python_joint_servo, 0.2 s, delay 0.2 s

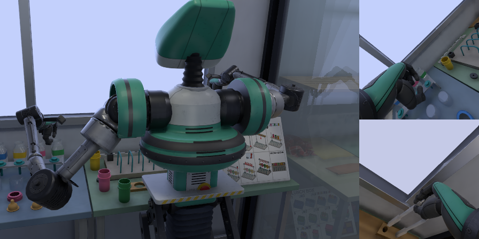R joints 87 67 -77 92 60 -49 34, 641 -358 296, 30 -1 -96, 96 -1 30, 3, tips 15 36 124, 23 53 125, 6 56 125, -10 43 56, -22 41 51. L joints -18 40 41 119 75 -66 -26, 415 421 195, 29 -10 -95, -90 31 -31, 6, tips 18 -32 106, 18 -63 108, 7 -43 74, -10 -40 66, -21 -39 60. Torso joints 291. Base. Camera -945 391 724, 89 -33 -31, -32 -94 6
right.servo_j([1.526, 1.163, -1.337, 1.597, 1.046, -0.856, 0.588])
right.gripper.move(0.003)
right.move_thumb(0.015, 0.036, 0.124)
right.move_index(0.023, 0.053, 0.125)
right.move_middle(0.006, 0.056, 0.125)
right.move_ring(-0.010, 0.043, 0.056)
right.move_little(-0.022, 0.041, 0.051)
left.servo_j([-0.314, 0.706, 0.718, 2.085, 1.312, -1.157, -0.455])
left.gripper.move(0.006)
left.move_thumb(0.018, -0.032, 0.106)
left.move_index(0.018, -0.063, 0.108)
left.move_middle(0.007, -0.043, 0.074)
left.move_ring(-0.010, -0.040, 0.066)
left.move_little(-0.021, -0.039, 0.060)
torso.move(0.291)
base.move(0.000, 0.000, 0.000)

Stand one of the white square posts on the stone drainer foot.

right.servo_j([1.582, 1.126, -1.394, 1.677, 0.977, -0.916, 0.724])
right.gripper.move(0.000)
right.move_thumb(0.015, 0.048, 0.120)
right.move_index(0.022, 0.049, 0.123)
right.move_middle(0.006, 0.049, 0.122)
right.move_ring(-0.010, 0.042, 0.056)
right.move_little(-0.021, 0.041, 0.051)
left.servo_j([-0.314, 0.707, 0.721, 2.085, 1.314, -1.158, -0.454])
left.move_thumb(0.018, -0.031, 0.106)
left.move_index(0.018, -0.062, 0.108)
left.move_middle(0.007, -0.044, 0.074)
torso.move(0.290)
